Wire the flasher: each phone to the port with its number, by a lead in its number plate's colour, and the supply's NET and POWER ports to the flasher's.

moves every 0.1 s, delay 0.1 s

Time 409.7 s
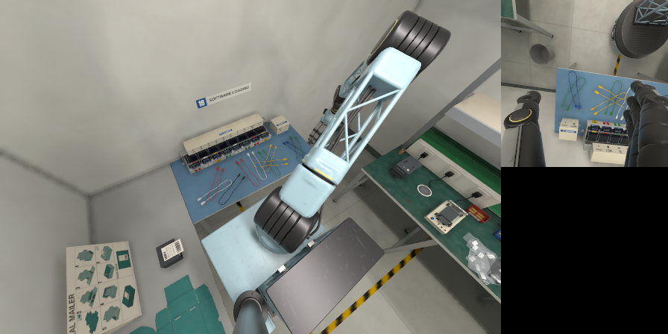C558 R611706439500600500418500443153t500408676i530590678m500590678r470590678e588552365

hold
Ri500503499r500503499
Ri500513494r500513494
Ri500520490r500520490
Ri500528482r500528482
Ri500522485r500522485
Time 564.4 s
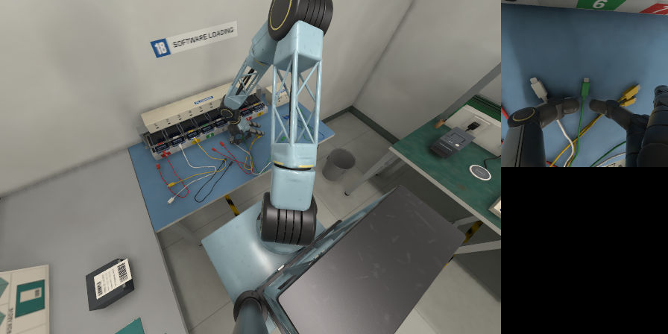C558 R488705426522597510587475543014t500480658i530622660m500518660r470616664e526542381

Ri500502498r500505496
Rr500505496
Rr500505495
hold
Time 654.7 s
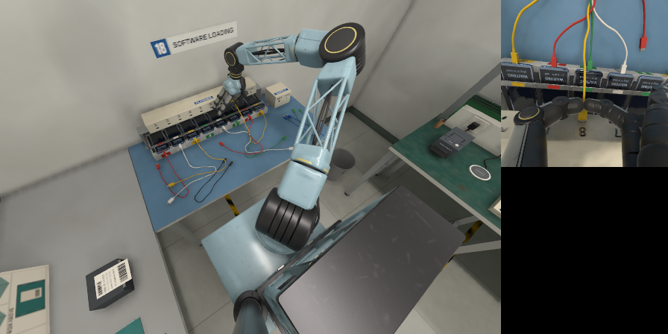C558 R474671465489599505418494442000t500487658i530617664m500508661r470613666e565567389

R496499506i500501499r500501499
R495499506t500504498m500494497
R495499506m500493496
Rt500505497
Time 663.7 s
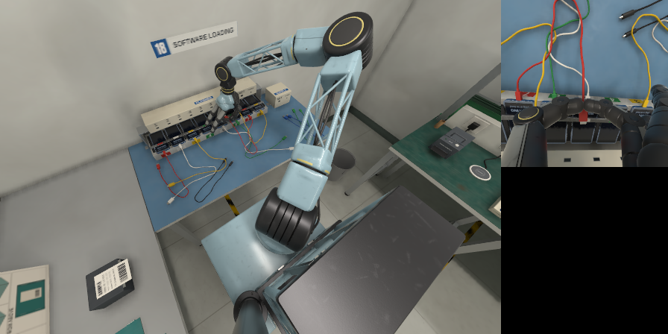C558 R467673439493600496417492444000t500487658i530616663m500507660r470616664e565560385

R489491538500504499500r500500499e481511514
R489499525r500499501
R494501511501500500500
hold
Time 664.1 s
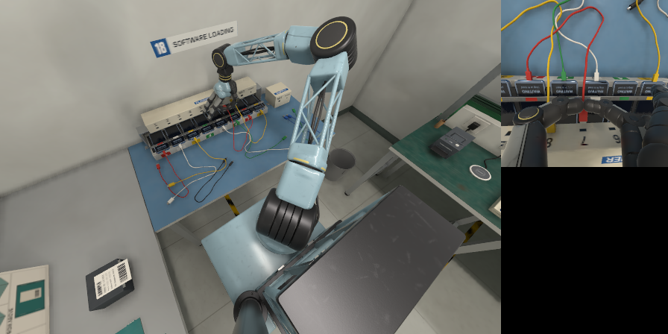C558 R464670452493600495414492449000t500487658i530616663m500507660r470617663e558564390

R501499499
hold
hold
R497500505501500498500
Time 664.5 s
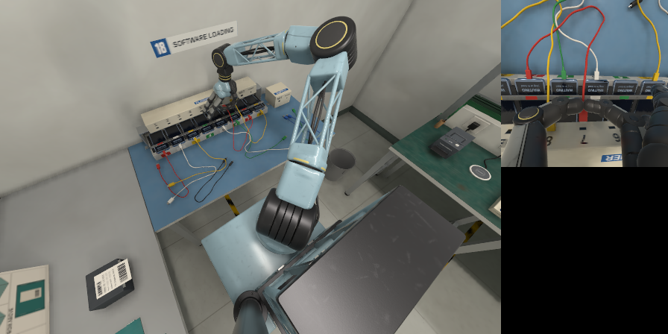C558 R464669452493600496415492449000t500487658i530616663m500507660r470616664e558564390

R494501510501500497500
R493502509
R496502505500499499500
R498501504
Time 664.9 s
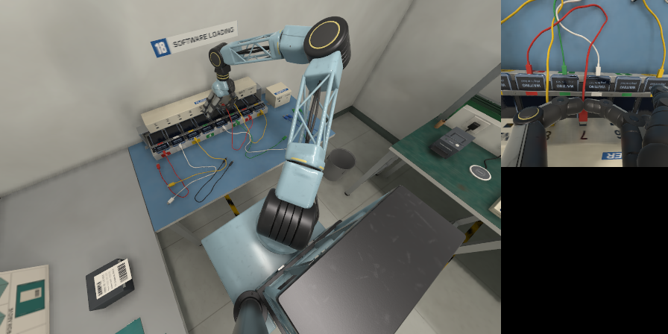C558 R462670456495600497414494449000t500487658i530616663m500507660r470616664e554564392

R497502503
R497501503500498500500
R497499503501496500500
R496498504501496500500t500504498i500499501m500494496r500499501
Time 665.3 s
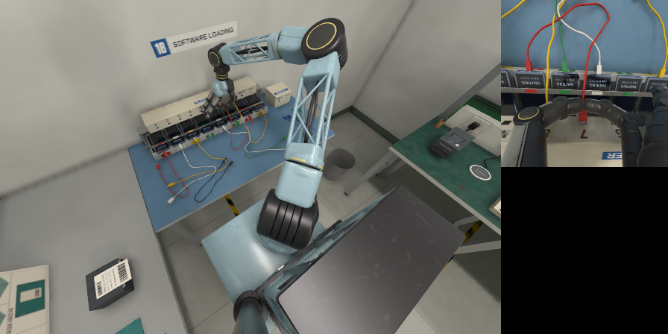C558 R461670457496600497416495446000t500487658i530616663m500507660r470616664e552565393

R496498504500496500500i500498502m500493496r500498501
R496499505500495500500i500497502m500492495r500497502
R495499506500495500500t500505497i500497502m500491495r500497502
R494499506t500506497i500497502
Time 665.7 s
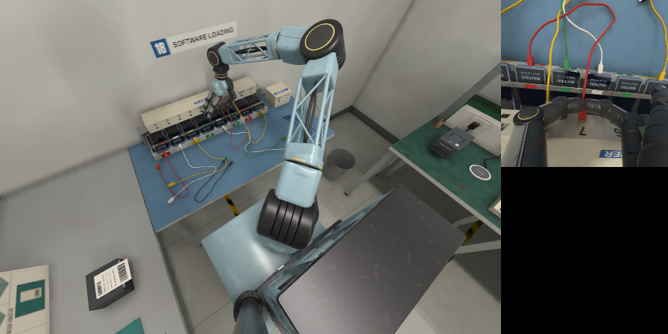C558 R460670458496600497419495441000t500486658i530614665m500507660r470614666e551566394

R493499507i500498502m500490494r500498502
hold
Rt500507496i500497502m500488493r500497502
Rt500508495i500497502r500499500
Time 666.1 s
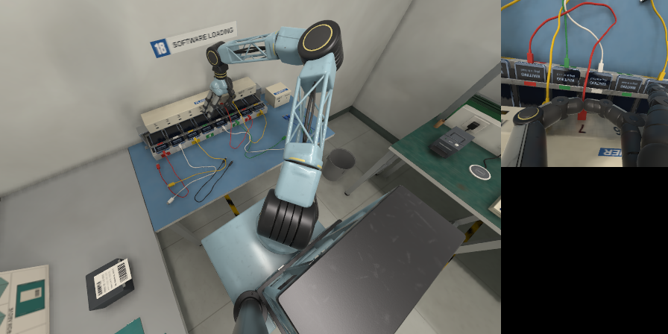C558 R459670459496600496420495440000t500486658i530612667m500507660r470612667e550567395

Ri500497502m500487492r500499500
R497499503t500509495i500497502m500486491r500498501
R498499501i500497502r500496503e502503501
R499499499t500510494i500497502m500485490r500495503
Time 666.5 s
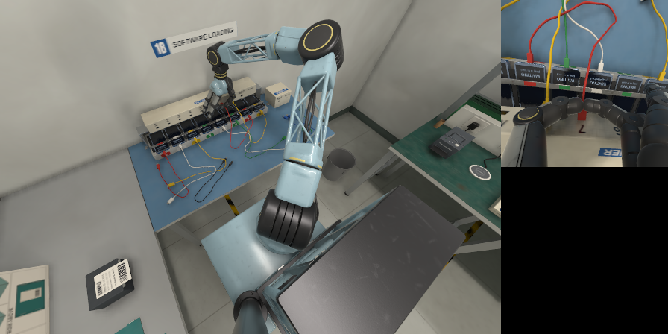C558 R460670459496600497420495441000t500486658i530608669m500507660r470610668e551567394

R500499497
R500499497t500511493i500497501m500483489r500497502
R500499498500499500500i500498501r500497501
Rt500512493i500497501m500482488r500497502
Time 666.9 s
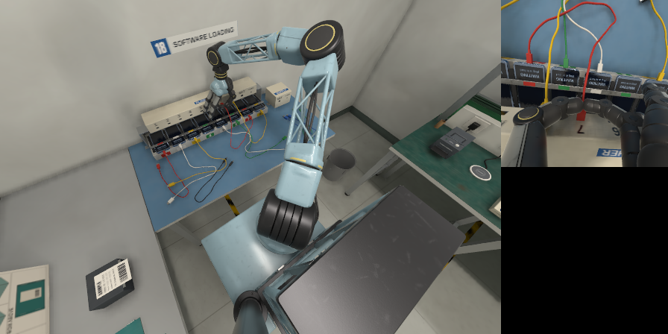C558 R460670458496600497420495440000t500486658i530604671m500507660r470605671e552567394

Ri500497501r500497501
Rt500513492
Rt500508494i500505498m500488491r500505497
Rt500500498i500516490m500501497r500516490
Rt500494500i500517489m500510500r500519487
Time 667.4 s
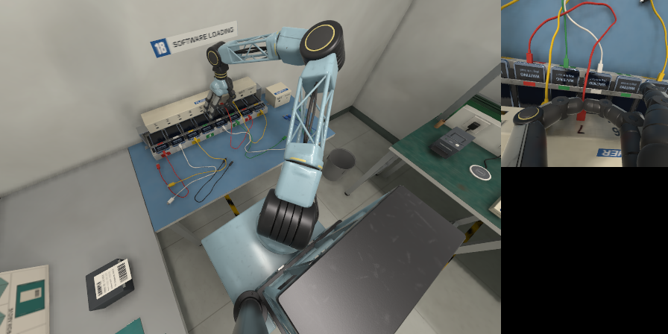C558 R460670458496600497420495440000t500486658i530605671m500507660r470604671e552567394

Rt500493500i500516489m500512500r500517487
Ri500511491
Rt500497500m500505500
Rm500501500
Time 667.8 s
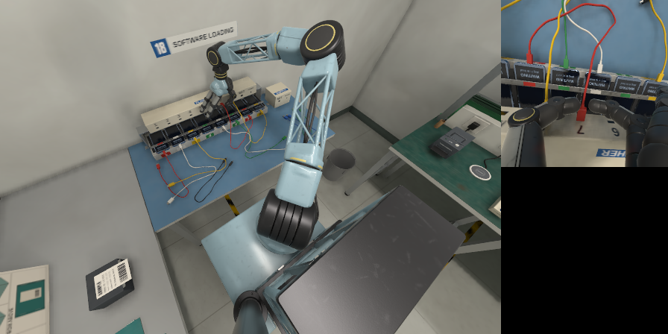C558 R460670458496600497420495440014t500480658i530623658m500518660r470623658e552567394

Ri500501499
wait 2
R503487496
R509477491
R527480482500499500500e526482482
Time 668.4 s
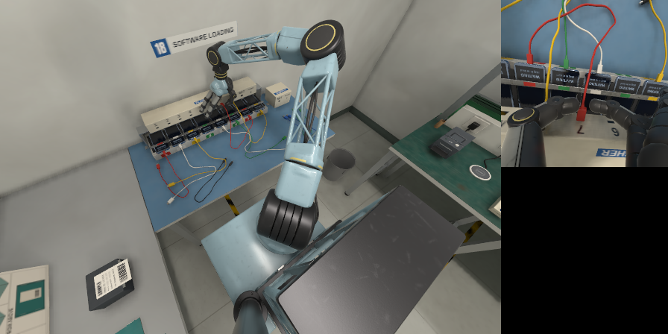C558 R460668457496600497420495440015t500480658i530624657m500518660r470624657e553566393

R546495475499497501500e542487477
R557505473498496501500e550490473
R559509474498495501500e550495473
R559512483498495501500e548502476
